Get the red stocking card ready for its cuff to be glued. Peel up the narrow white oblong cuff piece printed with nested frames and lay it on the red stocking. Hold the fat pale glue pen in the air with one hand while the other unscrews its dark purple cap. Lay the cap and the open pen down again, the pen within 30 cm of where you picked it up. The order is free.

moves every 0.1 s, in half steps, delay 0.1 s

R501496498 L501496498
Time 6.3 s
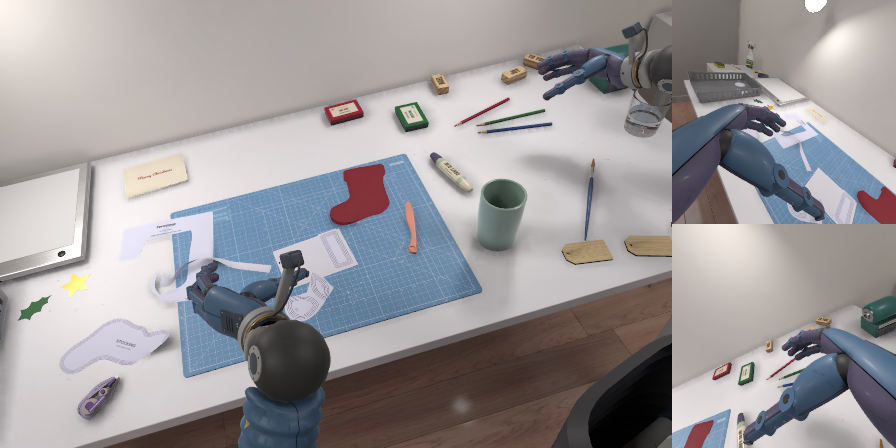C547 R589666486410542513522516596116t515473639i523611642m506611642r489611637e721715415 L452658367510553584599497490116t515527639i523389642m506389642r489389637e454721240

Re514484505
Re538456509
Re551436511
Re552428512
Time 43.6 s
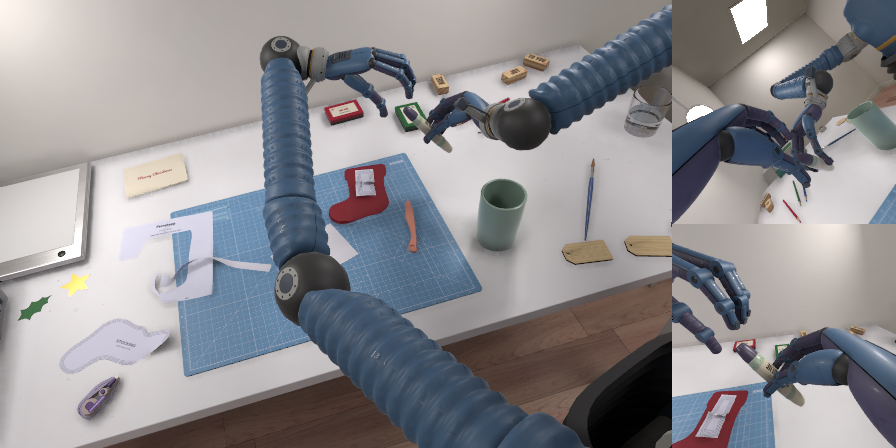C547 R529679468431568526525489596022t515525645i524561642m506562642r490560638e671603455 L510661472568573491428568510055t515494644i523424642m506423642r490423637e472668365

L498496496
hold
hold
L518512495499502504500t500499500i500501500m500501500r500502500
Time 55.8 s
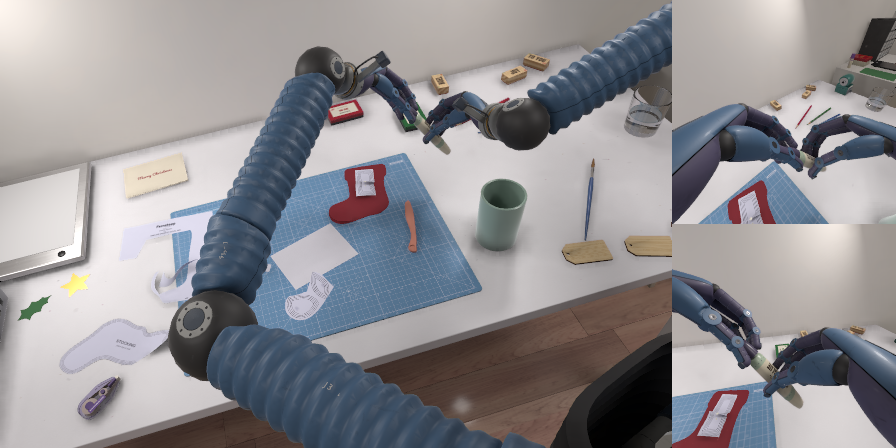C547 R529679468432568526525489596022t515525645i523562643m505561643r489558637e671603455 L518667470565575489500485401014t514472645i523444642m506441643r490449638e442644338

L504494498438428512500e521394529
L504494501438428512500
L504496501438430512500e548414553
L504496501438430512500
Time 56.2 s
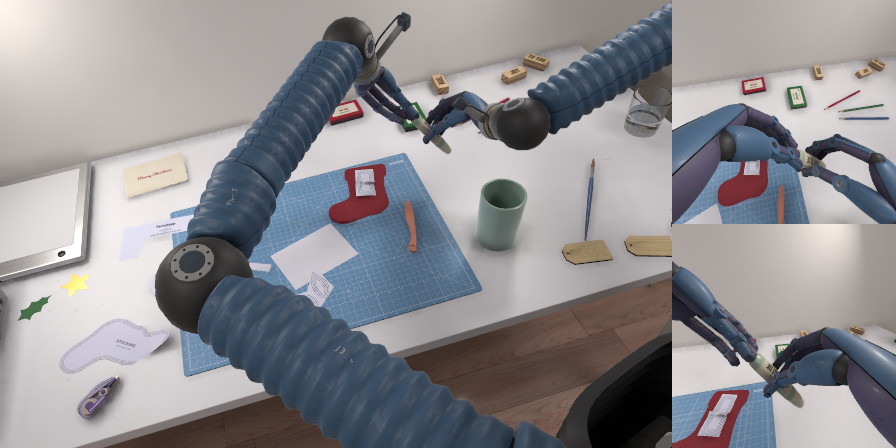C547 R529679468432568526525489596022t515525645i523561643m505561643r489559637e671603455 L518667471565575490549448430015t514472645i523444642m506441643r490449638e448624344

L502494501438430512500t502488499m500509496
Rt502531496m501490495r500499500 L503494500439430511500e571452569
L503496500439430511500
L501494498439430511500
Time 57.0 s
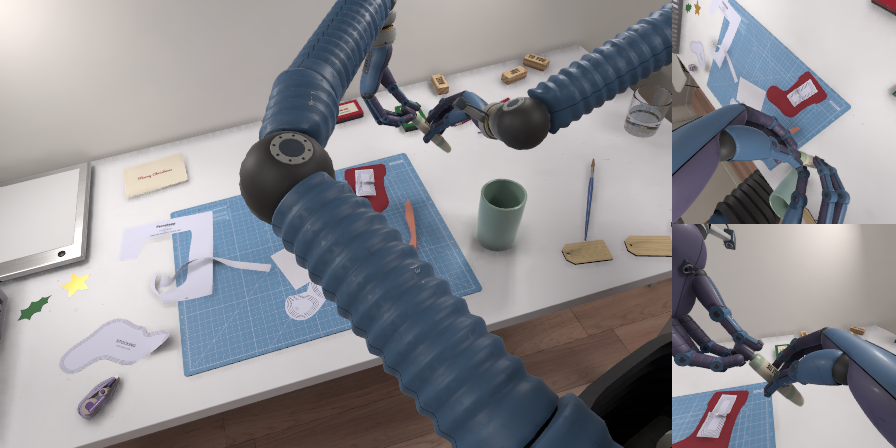C547 R529679468432568526525489596022t515525644i524562643m506562643r489560638e670602455 L517667472564576490568450553013t514471645i523444642m506442643r490449638e475611368

L501498498464460506500e560500540
L501494496479478502500
hold
hold
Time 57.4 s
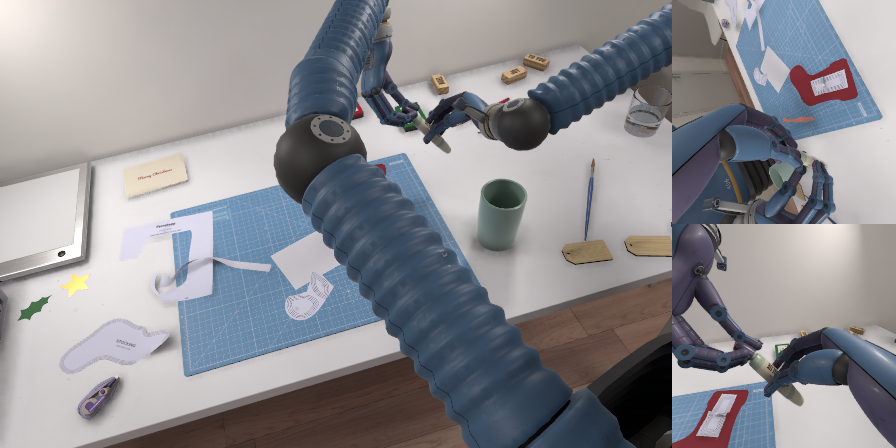C547 R529679468432568526525489596022t515525644i524562643m506562643r489560638e671603455 L517667472564576489557463573013t514471645i523444642m506442643r490449638e481610372

hold
hold
Rt503530498
hold
L501498496
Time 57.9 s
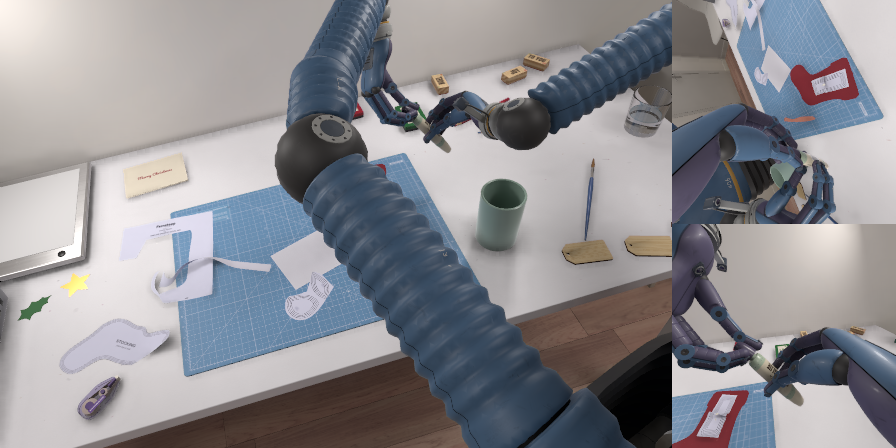C547 R529679468432568526525489596022t515525645i524562643m506562643r489560638e671603455 L518667472564576488557462573013t514471645i523444642m506442643r490449638e482610373

Lt501495500i499505498m500506497
hold
Rt504531496r500497500 Lt501493500i499506498m500507497
Lt501490499i499507497
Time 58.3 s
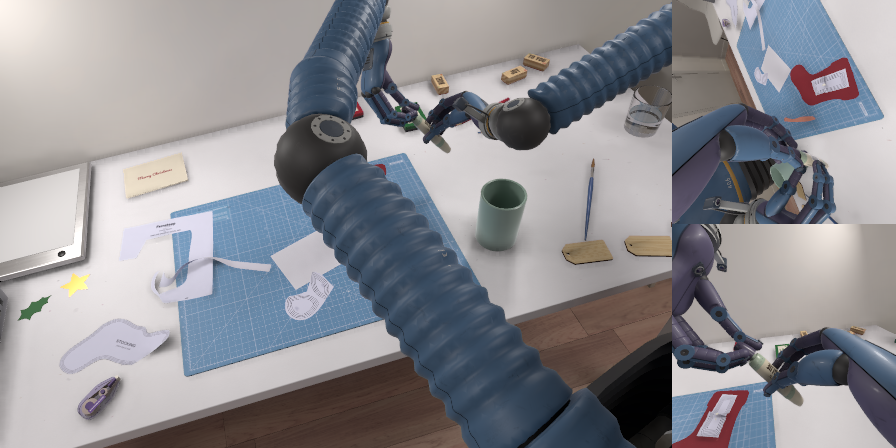C547 R529679468432568526525489596021t515525645i524562643m506562643r489560638e671603455 L517667472564576488557462573014t515472645i523444642m506442642r490449638e481610373

Lt501488499i499508497
R500496497t503523498i497485494m499492496
R501498496t503518499i497488495m499493497r500498500
R505502496t502514499i498490496m499495497 Lm500508497
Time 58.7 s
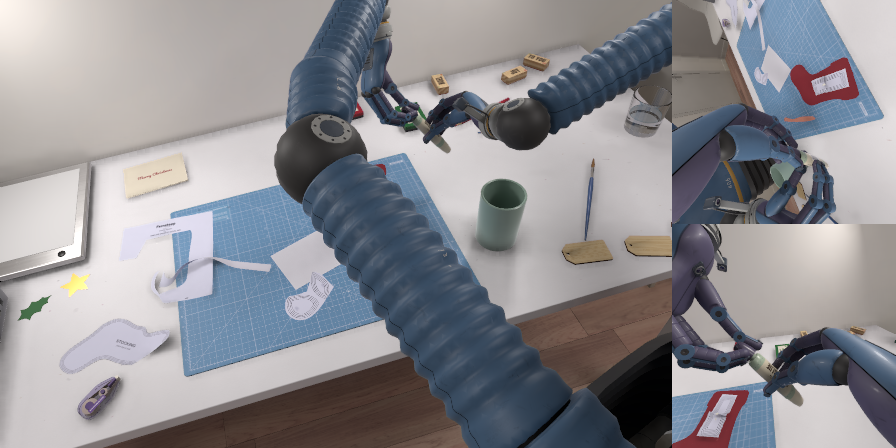C547 R529679468432568526525489596022t515525645i523562643m506562643r489560638e671603455 L518667472564576488557462573013t515471645i523444642m506442643r490449638e482610373

R511508495t502512500i499491497r500499500 Lt500495500i499505498m500506497
R516516494t502510500i499492497
R521522495t501509500i499493497m500496498e508516503 Lt500493500i499506498m500506497
R521522495t500508500i499494498e512514504
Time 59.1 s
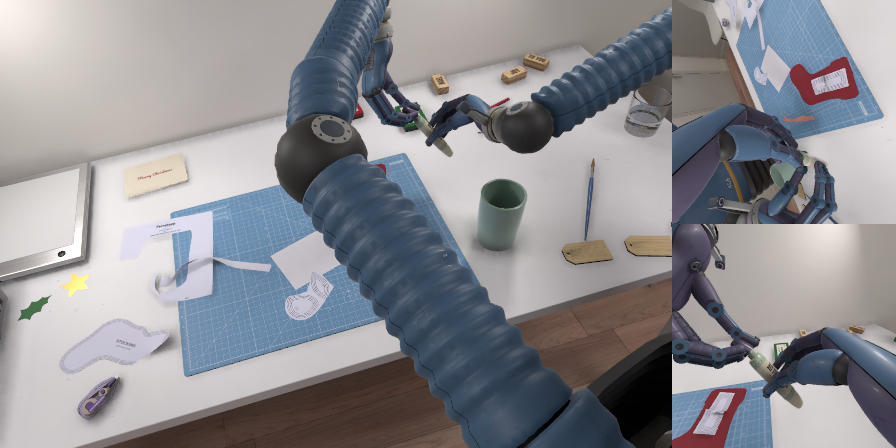C547 R531682468431568526525489596023t516523644i523562642m505561642r489559638e673605455 L518668472564576488557462573014t515472645i523444642m506443642r490449638e482610373

R519518494m501497499e512516504 Lt500489499i498508498m500508497r500502500
R513512495t499507500e508514503
R505504496m500497499 Lt501489499i498508497
Rt499506500 Lt501488500i499508497m500508497
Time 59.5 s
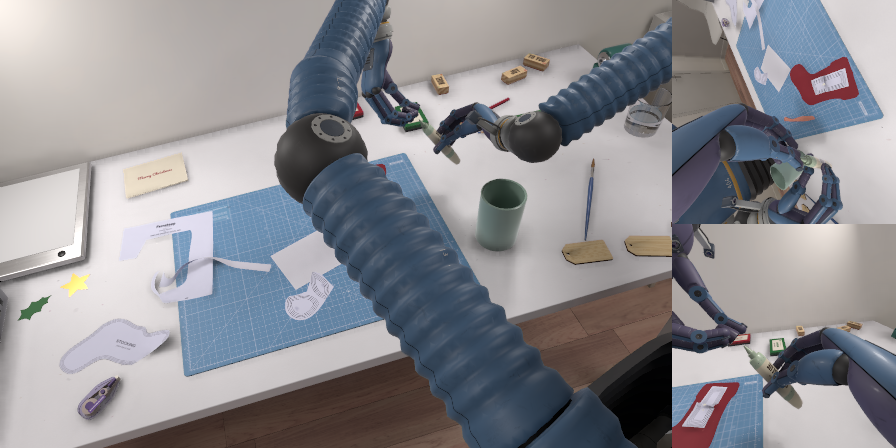C547 R535686467431568526525489596024t516523644i522562642m506562642r489559638e675607456 L518668472564576489557462573013t514472644i523445643m506443643r490450638e481611373

Rt500506500
hold
R501498498498502499500 L498498496502500501500
R503500500493508495500 L485506494503502507500
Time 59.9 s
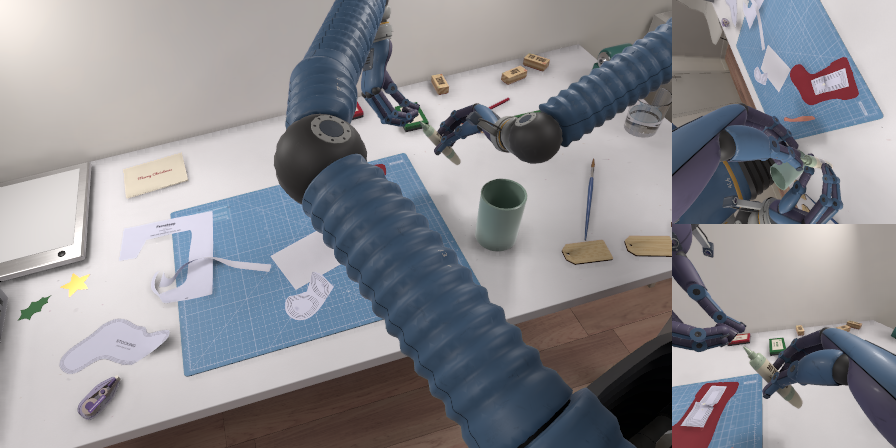C547 R535686467432568526525489596024t515523644i522562642m506562642r489559638e675606456 L518667472564576489557462573013t514472645i524445643m506443643r490451638e481610372

R503502500490514490500 L470516491504504512500t501487499i498508497m499509496e500498500
R502504501485520487500 L456524486506506519500e497494498
R503504502480524483500e473494503 L450526484507508522500i498509497e491492491
R503506502479526481500e456488501 L447530485508508523500t501486499
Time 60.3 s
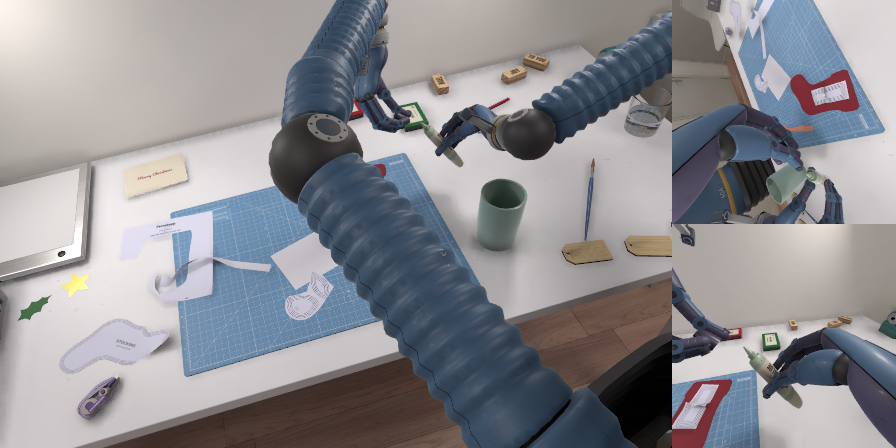C547 R536688468439575527535496593024t516523644i522562642m506562642r489559638e669604456 L510672470556582489563466570013t514472645i523445643m505443643r490451638e479607370

R505508503479526481500 L447534485507508525500
R502500504481526482500 L444526485509508526500
R506508502479526481500 L447534482509510526500t501487500i498508497
R503508502479524481500 L447534485509510526500t501488500
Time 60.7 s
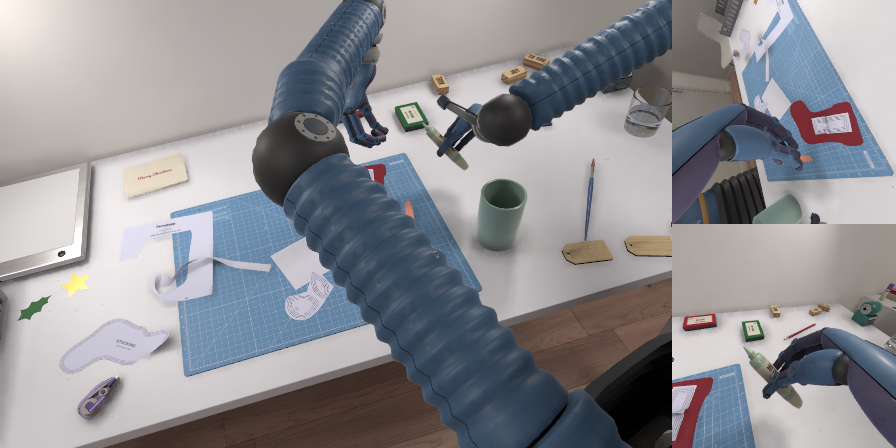C547 R538690469455586524552503585024t516523644i522562642m506562642r489559638e661601455 L498680468540591491573474564012t514472645i523445643m505443643r490451638e475605366

R504506505481524482500 L447530485507508525500
R504508505481526482500 L448532483507508525500t501487499i499508496
R504506505479526481500 L448532483507508525500t501486499i499509496
R502506504479526481500 L445534484509508526500e492500494
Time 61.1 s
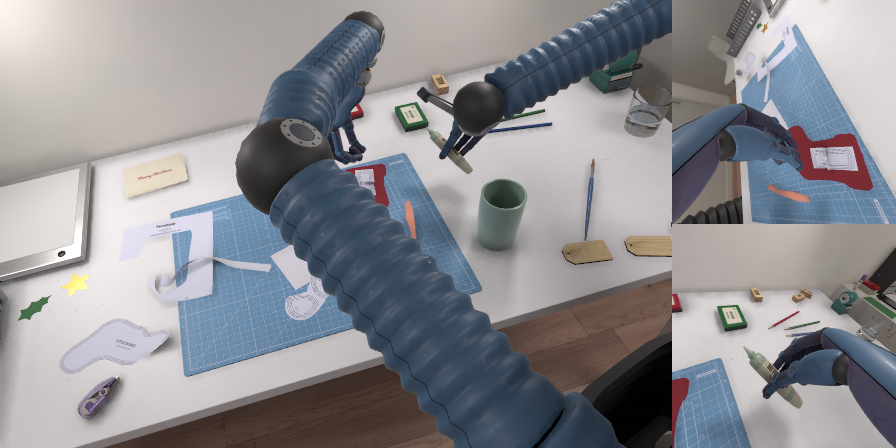C547 R539693470469593519566507575024t516523644i522562642m506562642r489559638e655601455 L488687465525597494580483558013t514472645i523445643m505444643r490451638e472604363

R504508505480524483500 L445534484509508526500e493498493
R504508505480524483500e456514501 L450538484508510523500e492506497
R505512506481526482500t499506500i500495498m500498499r500498499 L456546486506508519500e494516501
R504520505481524482500 L468546490504504515500e495526504
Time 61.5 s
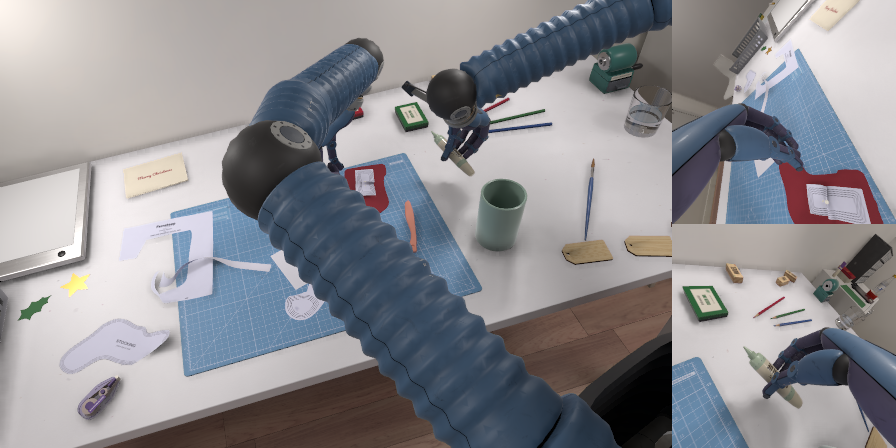C547 R541696470484598508579508560024t516523644i522562642m506562642r489559638e647603456 L476696463508600498585495552012t514472645i523446642m505444643r490451638e469603360

R505538503482522485500 L483548493503502510500e499532509
R502546504490514490500 L492538497e504528512
R503556500 L498534496
R501540498 L501518498
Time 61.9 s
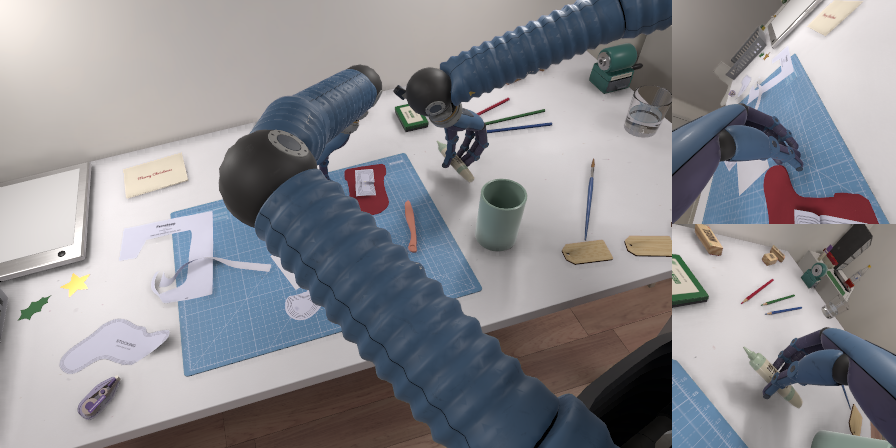C547 R542703471495600498588506547024t515522644i523562642m506562642r489559638e640608456 L471706462500600500587500550012t514472645i523446642m505444643r490451638e468606361

R501522498500500500500 L501508498
R501510496 L501504496
hold
hold
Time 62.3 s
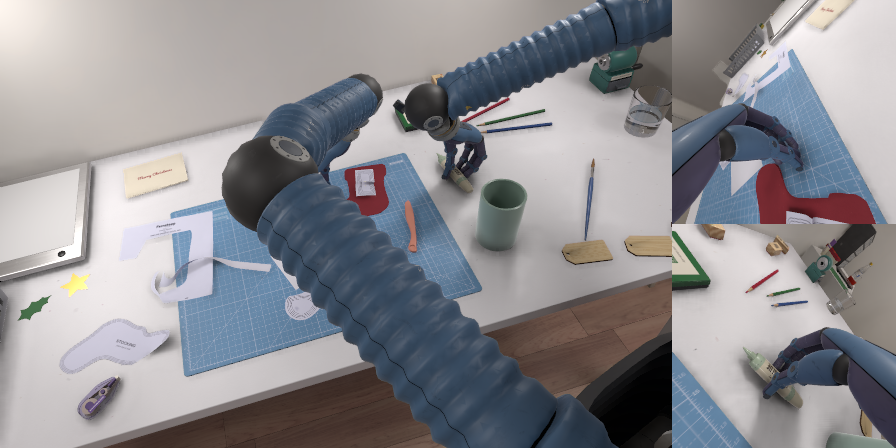C547 R543710471495600497588505546024t515522644i523562642m506562642r489559638e638612457 L470710462500600500587500550012t514472645i523446642m505444643r490451638e467608361

hold
hold
R500498500
L501496498
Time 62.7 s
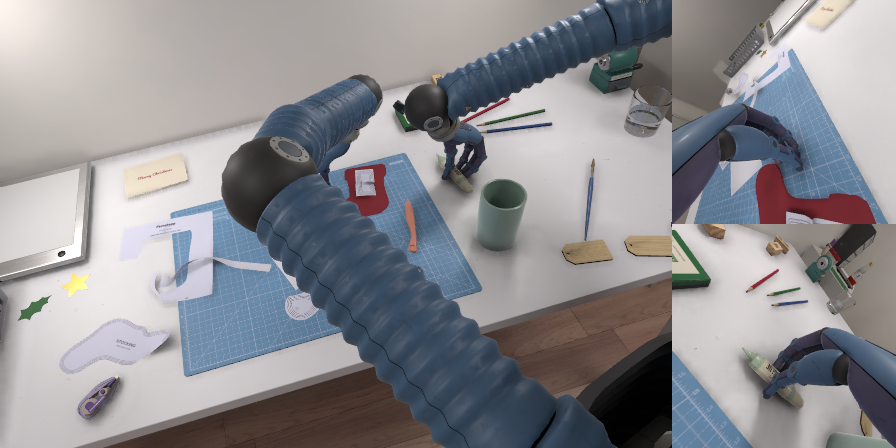C547 R543710471495600497588505547024t515522644i523562642m506561642r489559638e638612457 L470710462500600500587500550012t514472645i523446642m505444643r490451638e468608361

R501498498
hold
hold
hold
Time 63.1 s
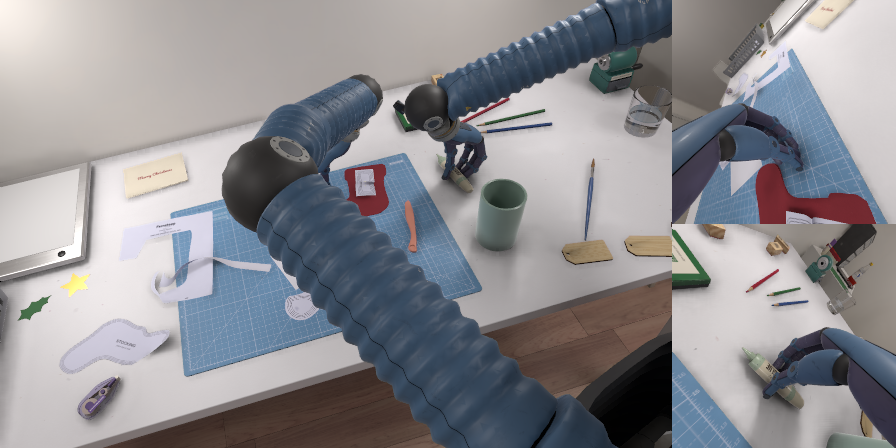C547 R543710471495600497588505547024t515522644i523562642m506561642r489558638e638612457 L471710462500600500587500550012t514472645i523446642m505444643r490451638e468608361

Rt500503500i500497499m500499500r501500500 Lt501493500i499504499m500505498
Rt500501500i500500501m500499500r500499500 Lt500501500i500501500m500501500
Rt500499500i500501500m500501500r500501500 Li500499500m500499500r500499500
hold
Rt500499500i500501499m500502500r500502500 Lt500501500i500499499m500499499r500498500
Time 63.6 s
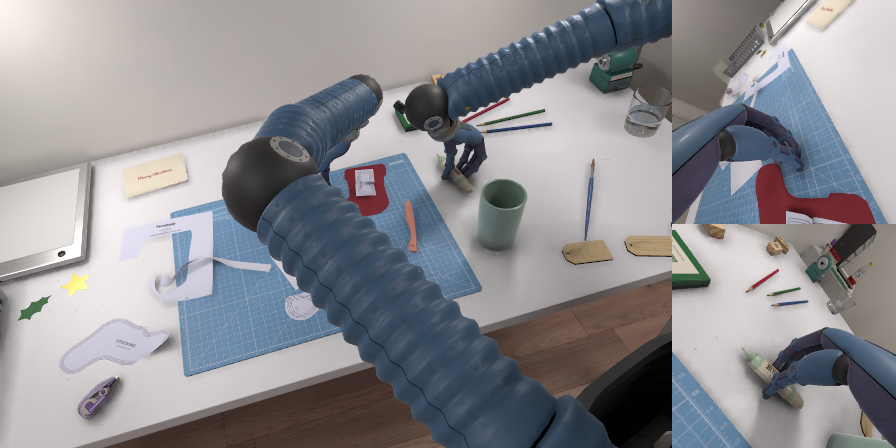C547 R543710471495600497588505547027t516521644i523563643m506562642r489559638e638612457 L471710462500600500587500550016t515474645i524444643m505442644r490450638e468608361

R501498498t500499500i500502500m500502500r500502500 Li500499499m500499499r500498500
Rt500494500i500505500m500505500r500506500 Lt500505500i500495499m500495499r500494500
Rt499489500i500508500m500508500r500512500 Lt500511500i500489500m500490499r500489500
Rt499488499i500511500m500509500r500513500 Lt500516499i499487500m501488499r500485500
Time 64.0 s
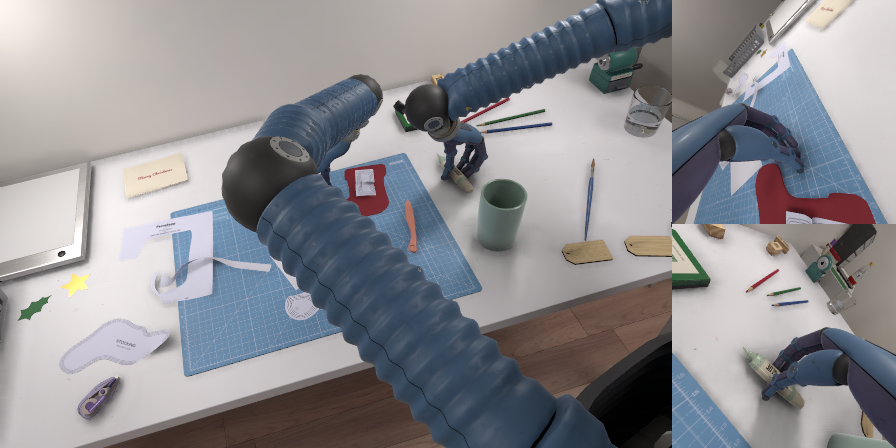C547 R543711471495600497588505547033t515518644i523566642m506566642r489563638e639613457 L471710462500600500587500550022t514477645i524441642m505439643r490446638e468608361

Rt500493499i500510500 Li499489500
Ri500508500 Lt500505499i499495500r500489500
Ri500505500
hold
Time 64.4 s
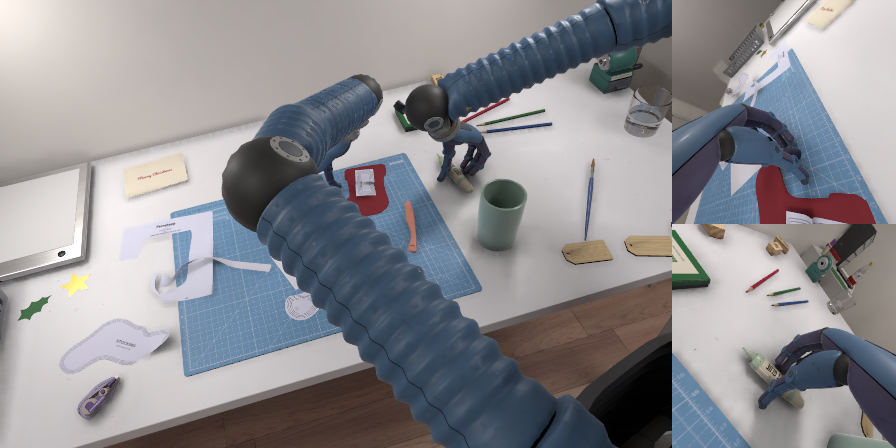C547 R543711471495600497588505547051t515509644i523577642m506573642r489575638e639612457 L471710462500600500587500550046t514490644i523428642m506428642r490430638e468608361

hold
R501480498 L500480497
R502452497i500500501 L502452494
R510424490i500497501 L503424485e501464488
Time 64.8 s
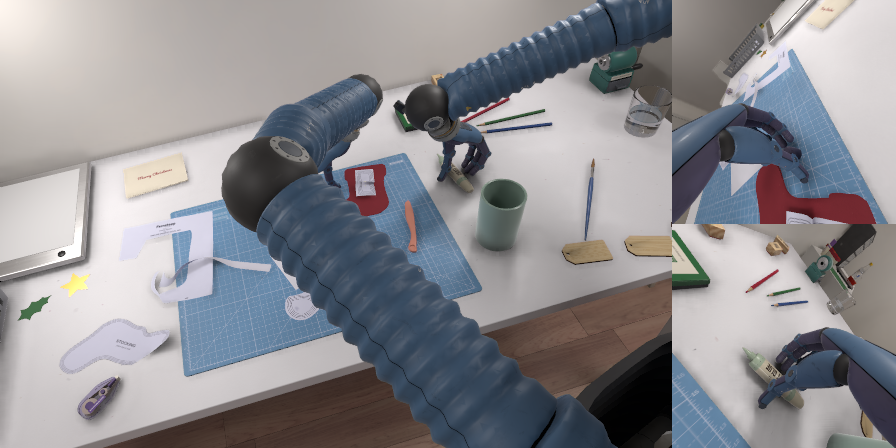C547 R543708472495600497588505547052t515509644i523579642m506574642r489575638e640610457 L470708462500600500587500550045t515488644i523429642m506428642r490428638e467606360

R520412482i500495500e523456492 L505412472e495454479
R525416478 L504416466e490458473
R521430481e519458491 L504430471e493468478
R515458486e506472492 L502458480
